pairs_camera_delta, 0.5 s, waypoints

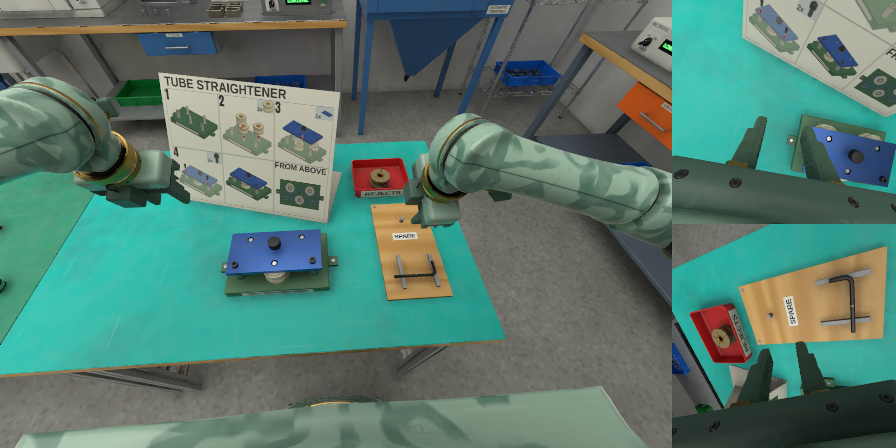R 155 -27 518, -2 27 96, 6 96 -27, 28. L -294 -48 472, -3 24 97, 100 -4 4, 40. Base. Head -4 54. Camera 555, 0 -59 -81

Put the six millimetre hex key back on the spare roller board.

R: position x=-1 y=-13 z=-2 rotation rx=+2.8 ry=-0.2 rz=+0.1 | L: position x=+0 y=+0 z=+0 | base forward=+0 left=+0 turn_left=+0.0
